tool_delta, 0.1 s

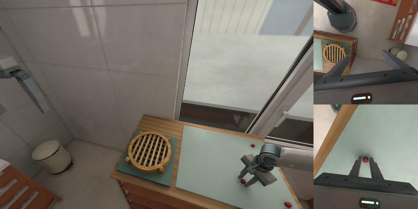R 483 715 263, 0 100 0, -25 0 97, 31. L -453 241 302, 0 100 0, -100 0 -7, 128. Base. Camera 741, 0 59 81, 100 0 0

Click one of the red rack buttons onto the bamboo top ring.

R500500500499500500469 L500500500500500500500 B500500500
